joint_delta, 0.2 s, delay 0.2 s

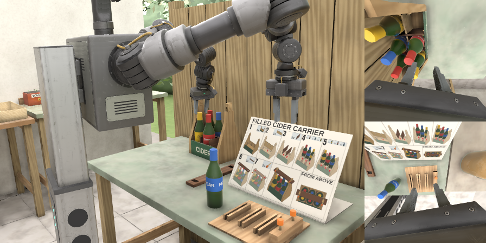R joints 122 44 -122 108 -75 18 126, 499 -351 340, 0 -1 -100, 41 -91 1, 42. L joints 108 20 -128 91 -74 8 -121, 574 293 250, 5 30 -95, -99 14 -1, 42. Torso joints 775. Camera -253 -1112 592, 44 86 -23, 88 -47 -5

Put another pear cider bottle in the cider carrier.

L483476590597521516623506
